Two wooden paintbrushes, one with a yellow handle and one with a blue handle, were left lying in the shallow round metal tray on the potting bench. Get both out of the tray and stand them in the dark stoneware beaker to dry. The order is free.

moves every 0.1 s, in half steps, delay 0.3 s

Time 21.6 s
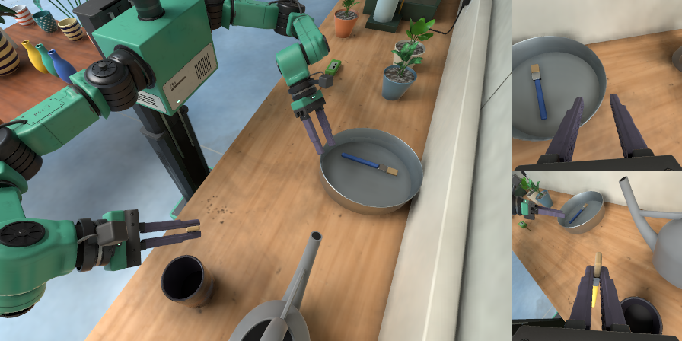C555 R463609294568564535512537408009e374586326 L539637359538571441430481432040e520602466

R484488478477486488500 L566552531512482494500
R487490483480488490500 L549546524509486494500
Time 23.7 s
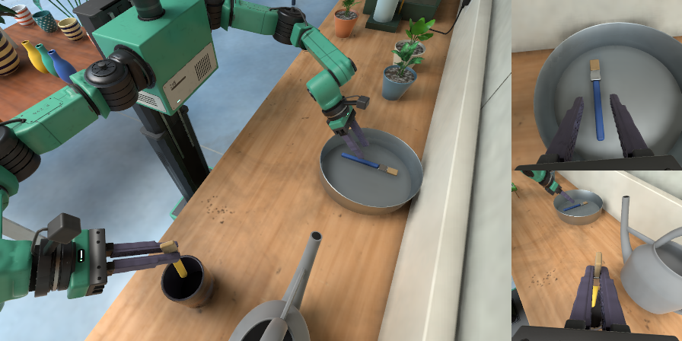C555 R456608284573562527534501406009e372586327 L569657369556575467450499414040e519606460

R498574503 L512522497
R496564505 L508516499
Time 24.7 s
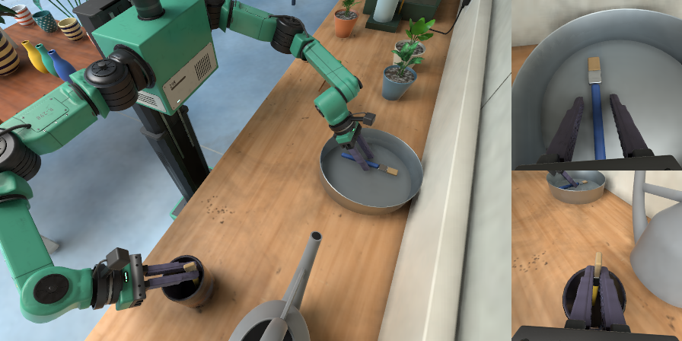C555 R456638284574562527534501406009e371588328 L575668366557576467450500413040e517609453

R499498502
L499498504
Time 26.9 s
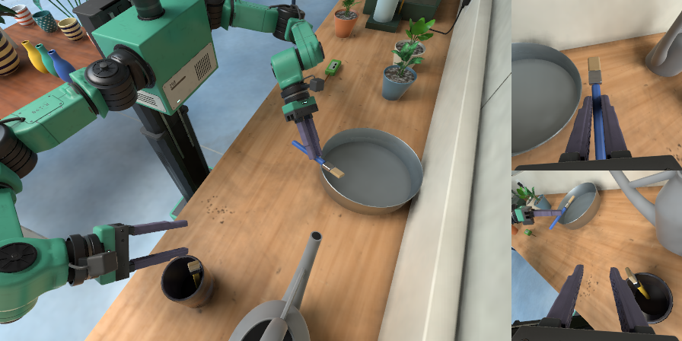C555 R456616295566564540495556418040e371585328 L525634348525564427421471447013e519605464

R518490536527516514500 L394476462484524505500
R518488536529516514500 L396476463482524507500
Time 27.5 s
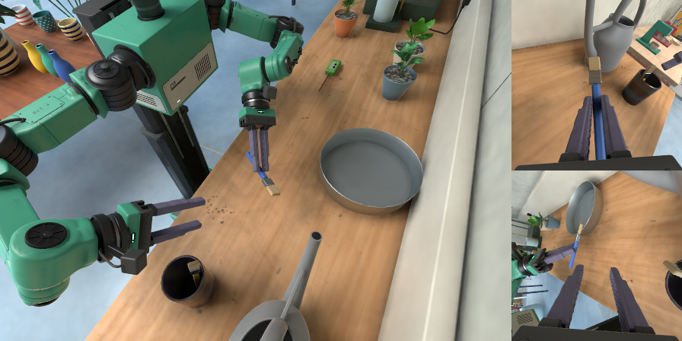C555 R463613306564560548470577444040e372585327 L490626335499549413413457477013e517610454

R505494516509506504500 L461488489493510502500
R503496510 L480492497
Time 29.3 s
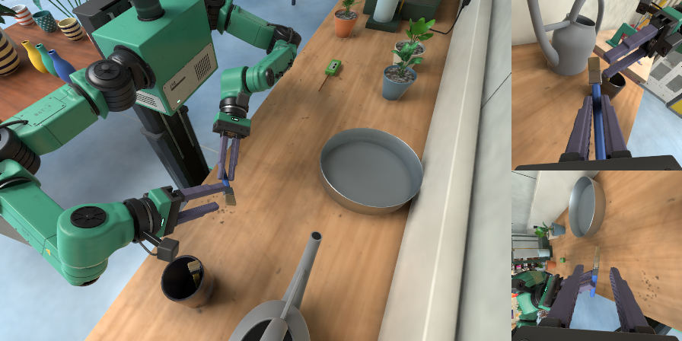C555 R472617316563557552459582460040e374585326 L472623329485541410412452493013e514612446

R501500506
hold
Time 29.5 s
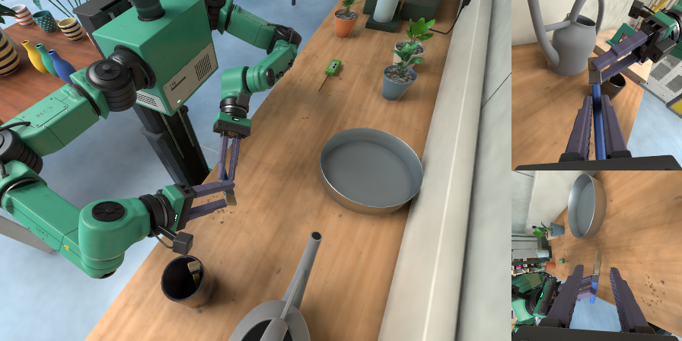C555 R476620319563557552459582460040e375586325 L472623329485541410412452493013e514612446

R498498503500500500460
hold
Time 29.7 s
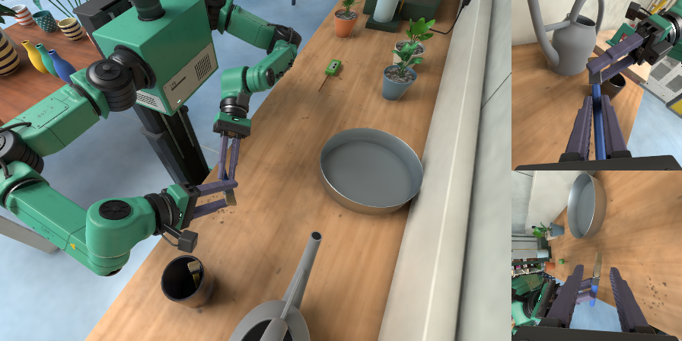C555 R476620319563557552459582460040e375586325 L472623329485541410412452493013e514612446

hold
hold
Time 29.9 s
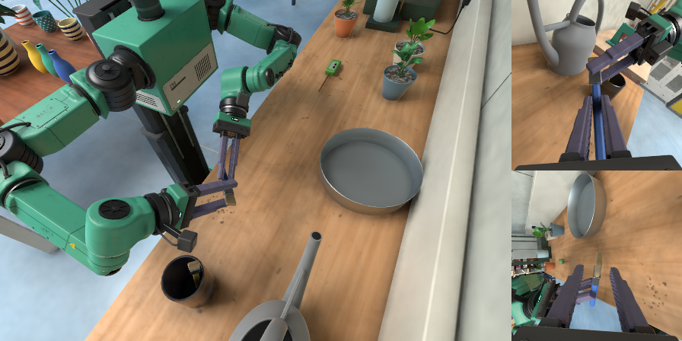C555 R476620319563557552459582460040e375586325 L472622329485541410412452493013e514612446

hold
hold
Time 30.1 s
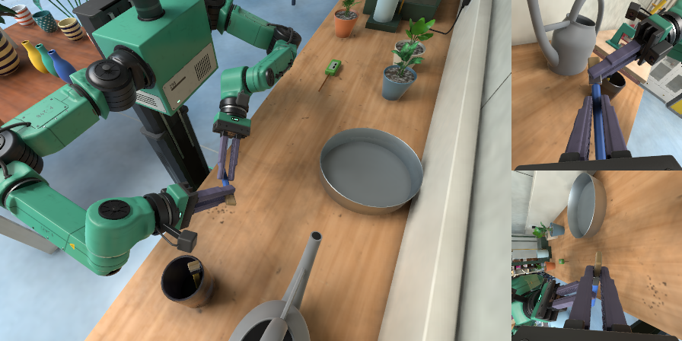C555 R476620319563557552459582460009e375586325 L472622329485541410412452493013e514612446

L499498504500500500527
hold
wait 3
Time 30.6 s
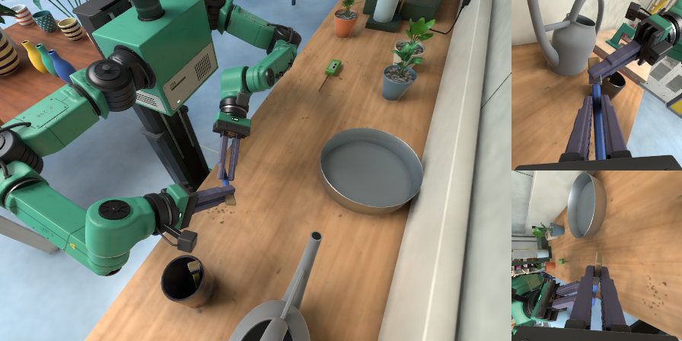C555 R476620319563557552459582460009e375586325 L472622329485541410412452493013e514612446

hold
R499498494498500499500 L501496506
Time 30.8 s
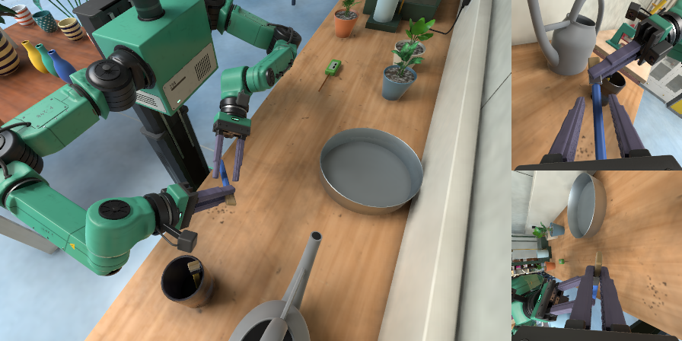C555 R476620319563557552459582460009e375586325 L472622329485541410412452493040e514612446

R498500479494500498500 L502492511
R494494468487500498500 L505486521
R484482464478500496500 L507478528
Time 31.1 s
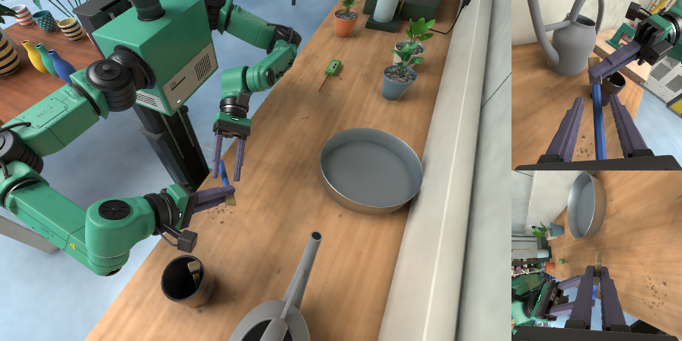C555 R476620319563557552459582460009e375586325 L472622329485541410412452493040e514612446

R476470462471500496500 L506472536
R471464462466498495500e484500508 L504468545
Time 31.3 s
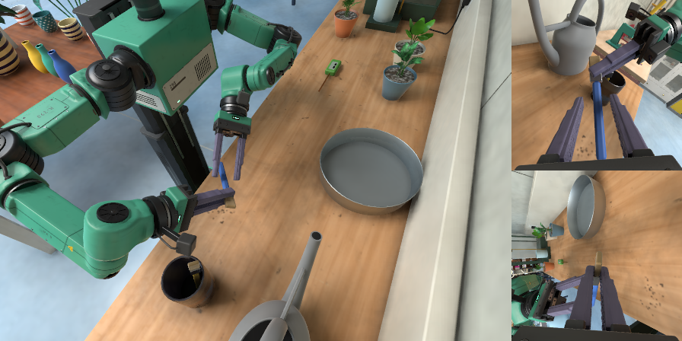C555 R476621317564558551460581458009e376586325 L472622330485541410412452493040e515612446

R472460460465498494500 L506466549498500499540
R472460457465498494500 L505466548
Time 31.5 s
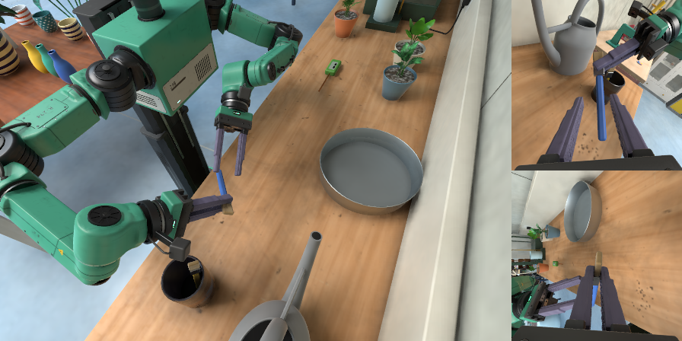C555 R474619312564561546461578452009e375586325 L474620332485541410412452493040e516611449

R472464457465498494500 L503472544
R472464457465498494500 L500476537
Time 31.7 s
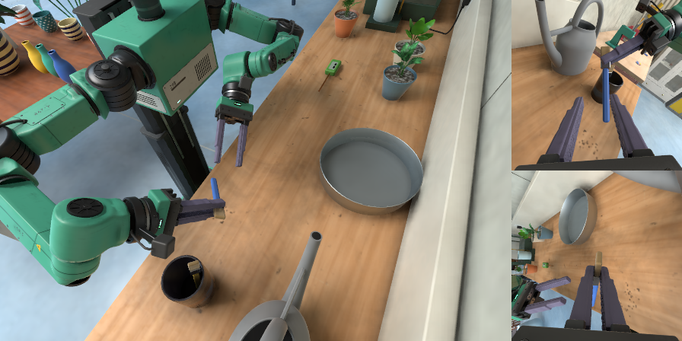C555 R471615308565565538462572442009e373585326 L474617337485541410412452493040e517610453

R471466459465498494500 L499480529
R471466459465498494500 L499488522
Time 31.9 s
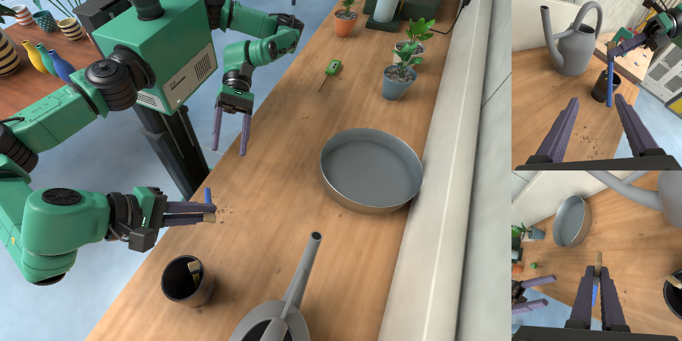C555 R468611303566569530464564432009e371585328 L475613343485540410412452493070e518609457

R472468457465498494500 L501492513
R472470457465498494500 L500494507
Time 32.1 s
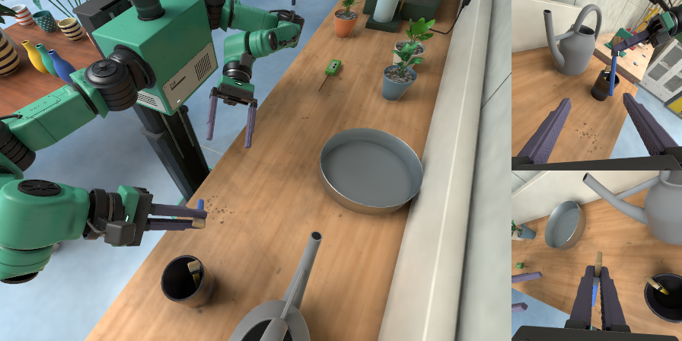C555 R465607298568571521466555424009e370584329 L475610347485540410412452493080e519608460

R472472457465500494500
R471474459465500494500
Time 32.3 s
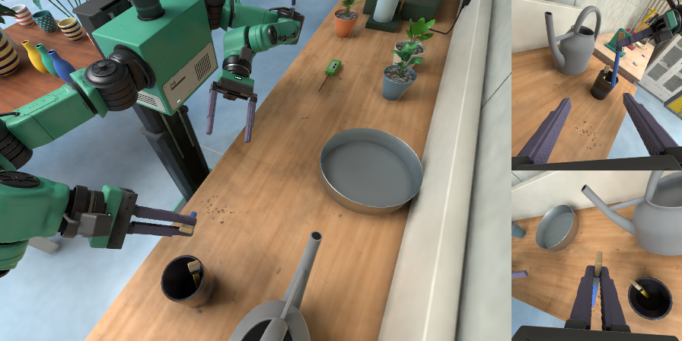C555 R461604293569571511468545417009e368584331 L475609349485540410412452493080e519607462

R473476463468498494500
R476480468470498493500
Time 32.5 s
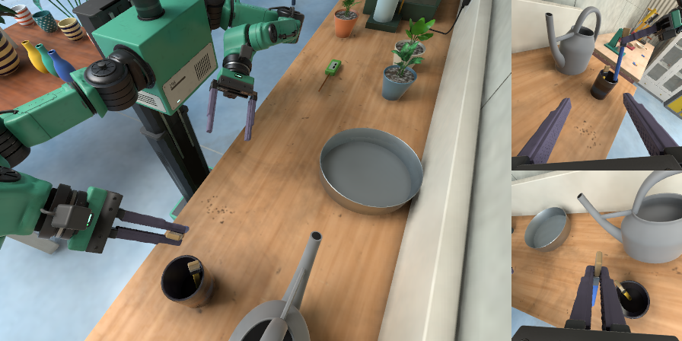C555 R458600288570571502469533411009e366583332 L476608349485540410412452493080e519607463

R482486474476500495500
R486490482484500498500
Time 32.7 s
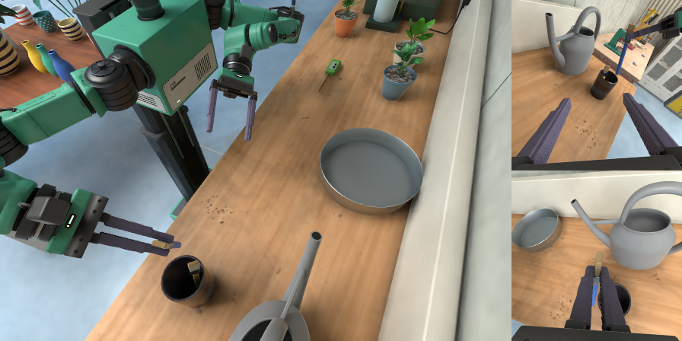C555 R455598283572569493470522407009e364583334 L476608349485540410412452493080e519607463

R491492491491500499500
R497494498496500499500
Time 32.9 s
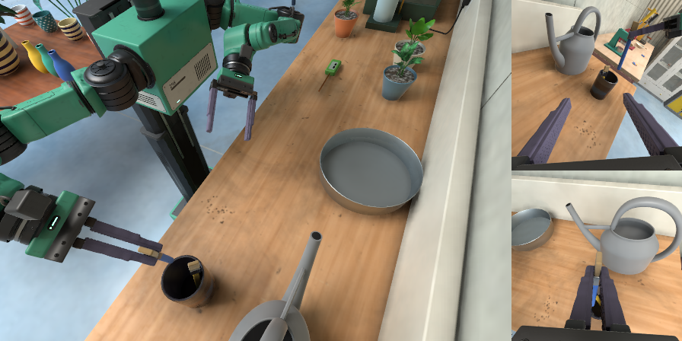C555 R452596279574566486471511405009e363584336 L475608349485540410412452493080e519607463

hold
R499498504
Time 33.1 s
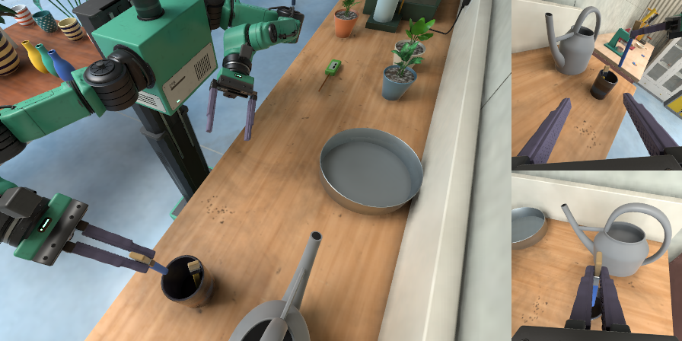C555 R451595276574565482471506404009e362584337 L475608349485540410412452493080e519607463

hold
hold
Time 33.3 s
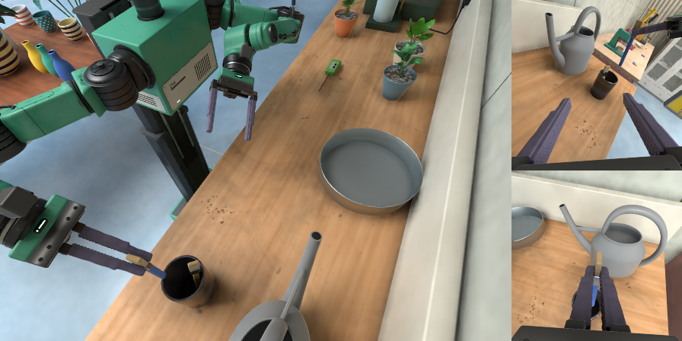C555 R450594276574564480471504404009e362584337 L476608349485540410412452493080e519607463

hold
Re504508495
R499496504
hold
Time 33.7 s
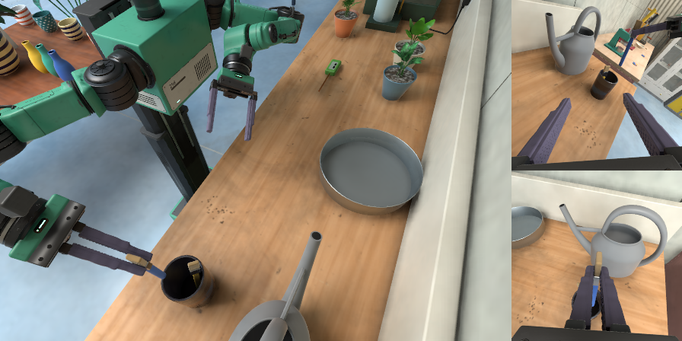C555 R450594276574564480471504404009e361584337 L476608349485540410412452493080e519607463

hold
R499514504
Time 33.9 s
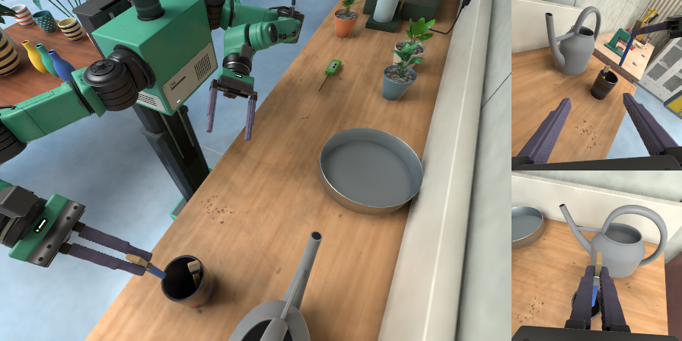C555 R450594276574564480471504404009e362585337 L476608349485540410412452493080e519607463

R499534504
R498552503
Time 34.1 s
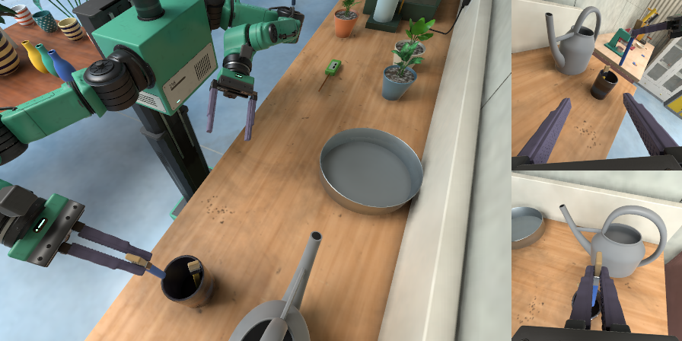C555 R450594276574564480471504404009e362585337 L476608349485540410412452493080e519607463

R498566503
R498578503
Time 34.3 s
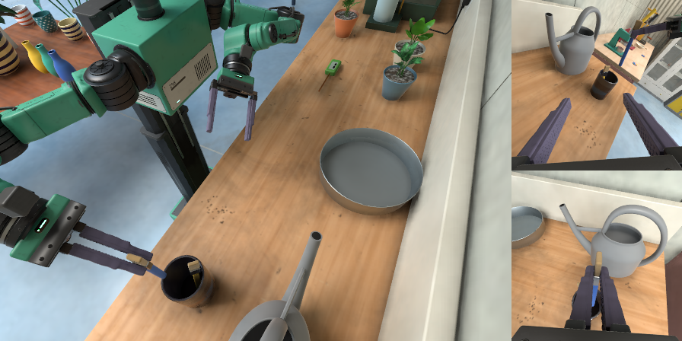C555 R450596276574564481471504404009e361585337 L476608349485540410412452493080e519607463

R499586504
R499588504
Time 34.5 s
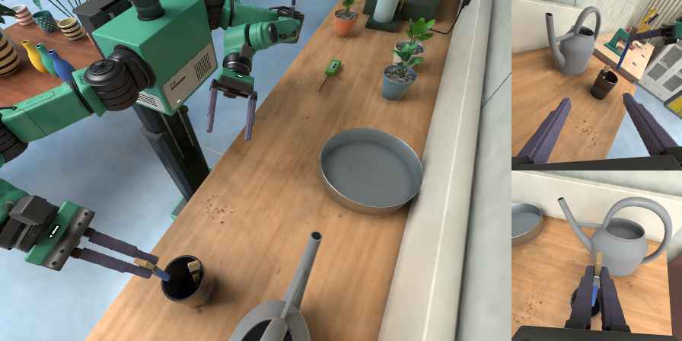C555 R450602276574564480471504404009e360586339 L476608349485540410412452493080e519607463

R498586503
R498578503e500522503
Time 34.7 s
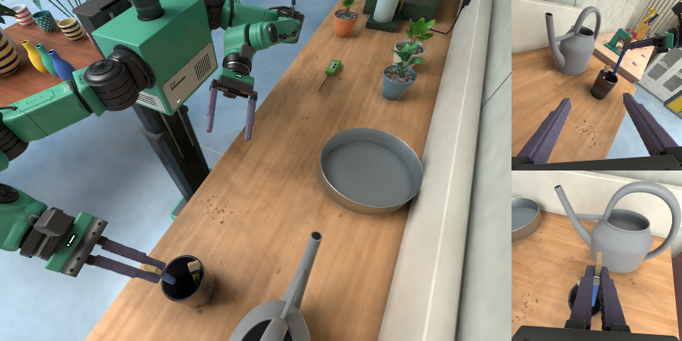C555 R450611276574564480471504404009e359587341 L476608349485540410412452493080e519607463

R499566504
R499548502
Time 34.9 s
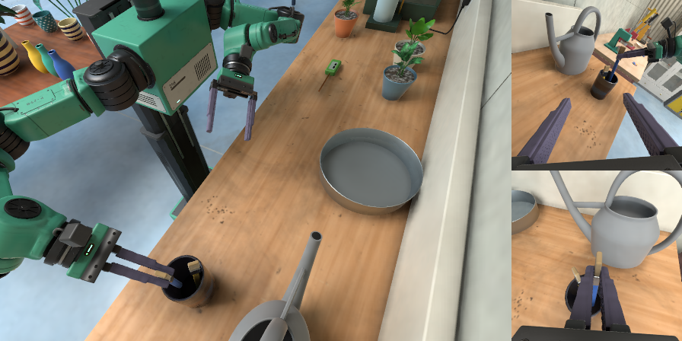C555 R451621276574564481472504404009e358588342 L476608349485540410412452493080e519607463

R499530502500500500512
R499514504
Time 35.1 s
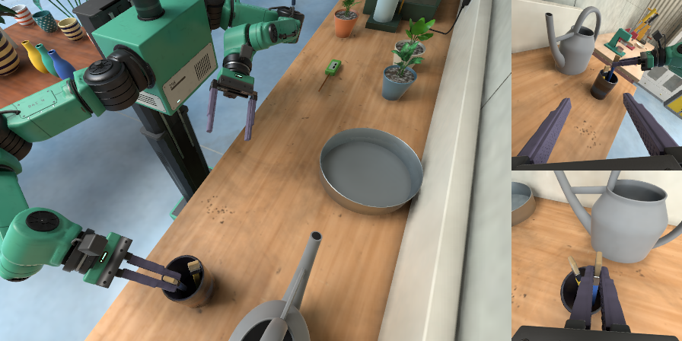C555 R450630276574564481472504404009e358591342 L476608349485540410412452493080e519607463

hold
hold
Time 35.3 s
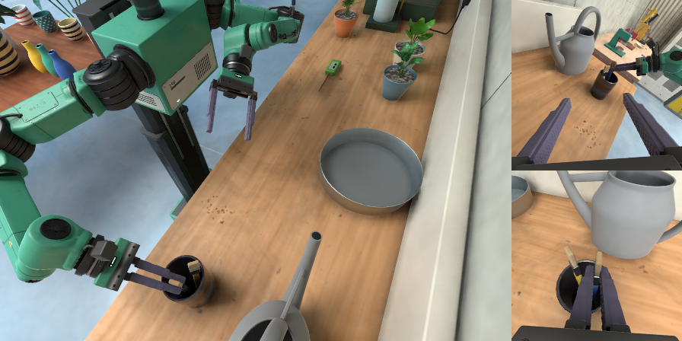C555 R450636276574564480471504404009e358592342 L476608349485540410412452493080e519607463

hold
hold
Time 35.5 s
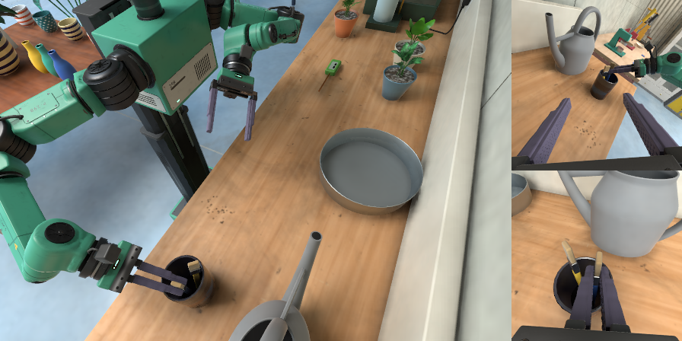C555 R451638276574564481472504404014e358592342 L476608349485540410412452493080e519607463

R489490505
R477480508
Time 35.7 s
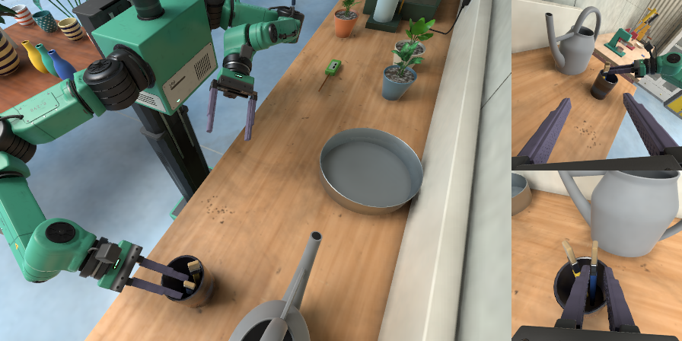C555 R451638276574564481472504404021e358592342 L476608349485540410412452493080e519607463

R467466511
R462452512
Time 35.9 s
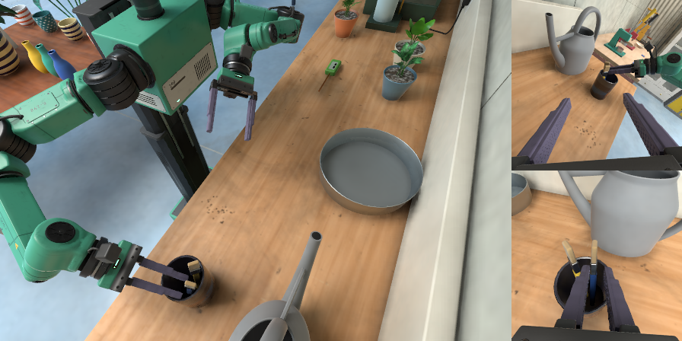C555 R450638276574564481472504404021e358592342 L476608349485540410412452493080e519607463

R463438513
R466428512500500500540
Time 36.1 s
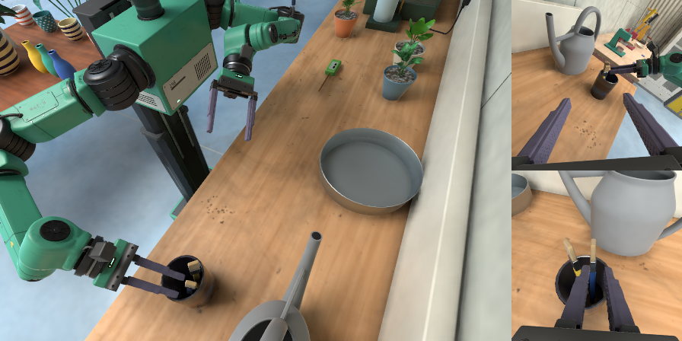C555 R448636277574564481471504404021e357592344 L476608349485540410412452493080e519607463

R471430509500500500540
R477440508500498500540
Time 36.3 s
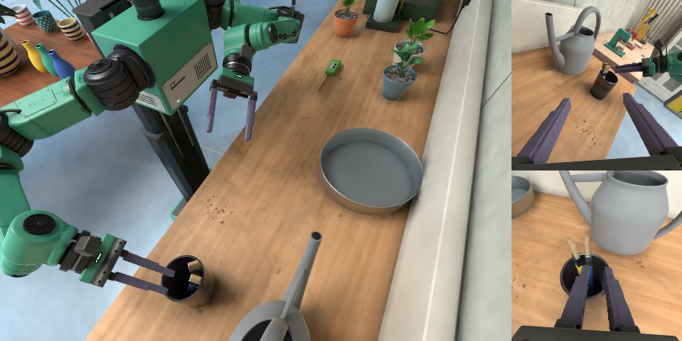C555 R444631278574564480471504404021e355591347 L475608349485540410412452493080e519607463

R482456507500500500540
R489470505501500498519
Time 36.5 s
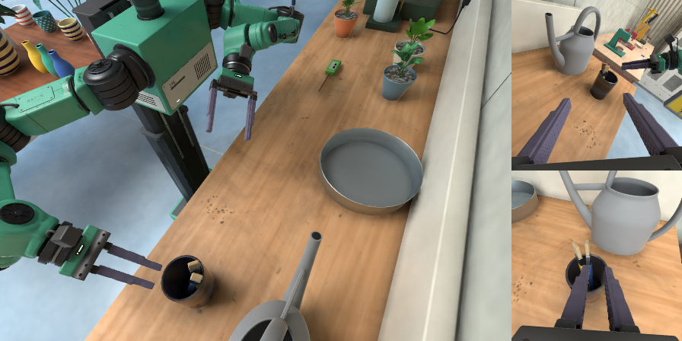C555 R440623279574564480471504404021e353589349 L475608349485540410412452493080e519607463

R495484504
R498494503
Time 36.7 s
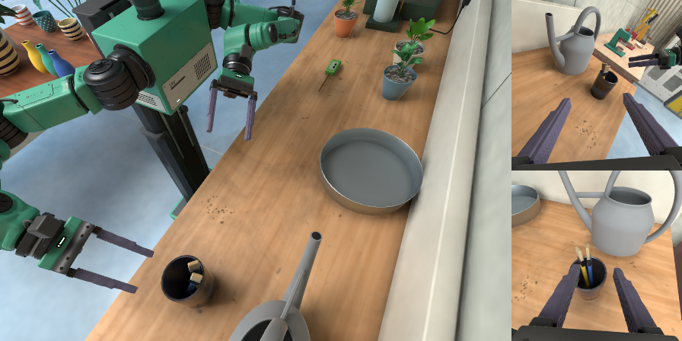C555 R437617280574564480471504404061e353588351 L476608349485540410412452493080e519607463

hold
hold
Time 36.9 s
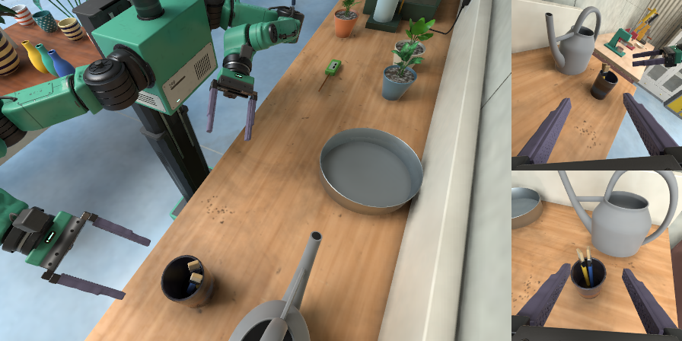C555 R436614280574564480471504404080e352587351 L476608349485540410412452493080e519607463

hold
hold
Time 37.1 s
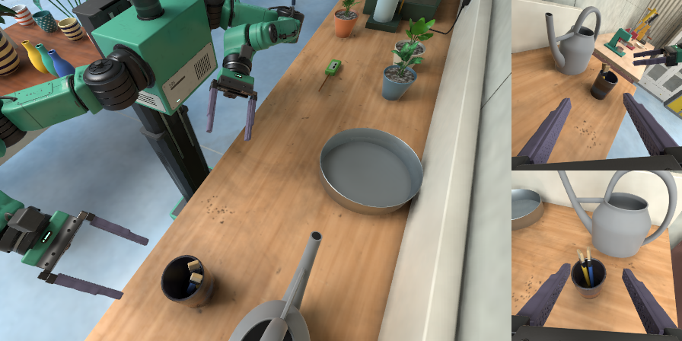C555 R436613280575564481471504404080e352587351 L476608349485540410412452493080e519607463

hold
hold
